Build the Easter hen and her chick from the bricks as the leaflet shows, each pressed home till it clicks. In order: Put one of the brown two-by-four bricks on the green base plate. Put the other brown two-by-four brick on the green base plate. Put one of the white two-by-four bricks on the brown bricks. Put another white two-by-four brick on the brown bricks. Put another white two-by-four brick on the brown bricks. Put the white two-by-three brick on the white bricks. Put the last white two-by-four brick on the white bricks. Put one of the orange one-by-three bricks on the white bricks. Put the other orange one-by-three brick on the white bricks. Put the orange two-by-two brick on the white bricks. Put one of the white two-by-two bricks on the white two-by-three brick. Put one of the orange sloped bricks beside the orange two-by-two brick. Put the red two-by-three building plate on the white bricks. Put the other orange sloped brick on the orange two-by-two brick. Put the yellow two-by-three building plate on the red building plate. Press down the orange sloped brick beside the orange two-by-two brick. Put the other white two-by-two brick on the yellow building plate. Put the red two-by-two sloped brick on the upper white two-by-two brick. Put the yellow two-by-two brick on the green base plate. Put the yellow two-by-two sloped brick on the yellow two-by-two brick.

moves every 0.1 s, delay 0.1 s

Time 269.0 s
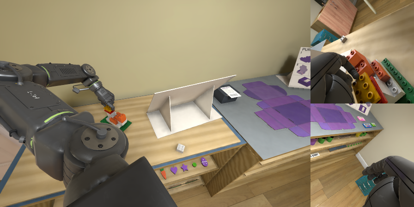C542 R644559224500600500581500558081t513490603i518589604m503590605r489590602l476588586e585514146 L439615367504600506416500555027t514486591i513432591m505462552r492464548l482466543e409542313 E555542

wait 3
L500500499
hold
hold
L500501500498501502500
L500503501496502504500
L500505501496502504500
L500506501497501503500
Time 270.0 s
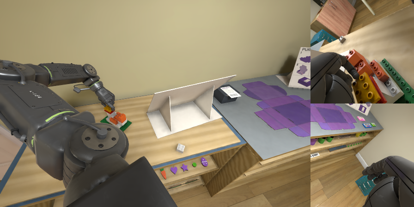C542 R644559224500600500581500558081t513490603i518589604m503590605r489590602l476588586e585514146 L439616367502600503417500556027t514486591i513432591m505462552r492464548l482466543e411542315 E555542

L500505500
hold
hold
hold
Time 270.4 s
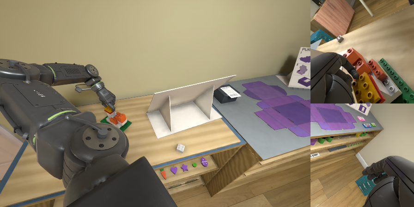C542 R644559224500600500581500558081t513490603i518589604m503590605r489590602l476588586e585514146 L439617367500600502417499556027t514486591i513432591m505462552r492464548l482466543e411543316 E555542

hold
L499500499
L499499499
L499500499
hold
L499501499
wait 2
L500500499
L500499499
L500500499t499487496i502513497r500499499l500499499
hold
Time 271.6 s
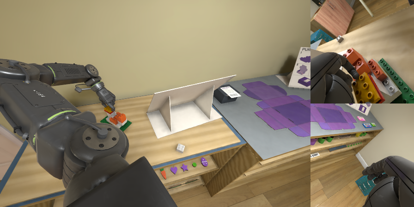C542 R644559224500600500581500558081t513490603i518589604m503590605r489590602l476588586e585514146 L439617367500600502417499556027t513486591i513432591m505462552r492464548l482466543e411543316 E555542

L499501499
hold
hold
hold
L499500499500498500500
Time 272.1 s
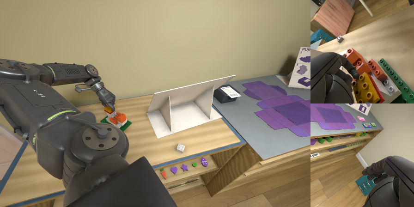C542 R644559224500600500581500558081t513490603i518589604m503590605r489590602l476588586e585514146 L439617367500600502417499556026t512486591i513432591m505462552r492464547l482465542e411543316 E555542

L499499499500496499500
L499500499
hold
L500501499
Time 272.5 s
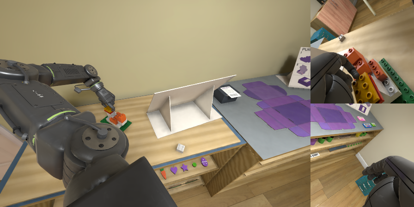C542 R644559224500600500581500558081t513490603i518589604m503590605r489590602l476588586e585514146 L439617367501600501416500554026t512485591i513431591m505462552r492464547l482465542e411543315 E555542

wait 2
L499501499t502487496i502515496
L498501499t502485495i502517495
L498503499501500501500
L498505499
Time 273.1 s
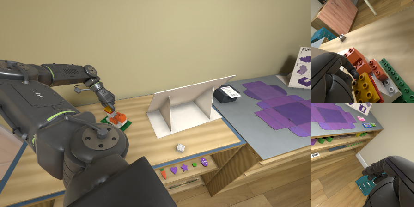C542 R644559224500600500581500558081t513490603i518589604m503590605r489590602l476588586e585514146 L438617367501600501415500553026t513485591i513431591m505462552r492464547l482465542e410543315 E555542

L499507499
L499510499
L499512499500500501500
L499513499
